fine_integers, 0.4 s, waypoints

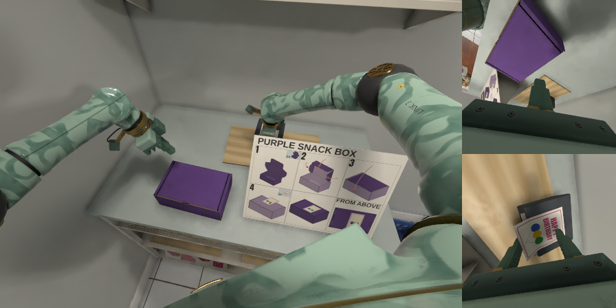R 573 -379 108, 33 -26 -91, 72 -56 42, 65. L 537 8 205, -3 -42 -91, 100 -7 -1, 0. Base. Head -21 51. Camera 96 -27 683, 58 -22 -78, -36 -93 0
57320,-37905,10781,24657,11980,2559,6461,53663,850,20469,20551,19233,-4574,0,0,0,0,-3671,8977

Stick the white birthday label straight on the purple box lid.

56731,-37491,11036,24619,11984,2455,3102,53655,860,20477,20550,19232,-4572,0,-5,-12,5,-3671,8977
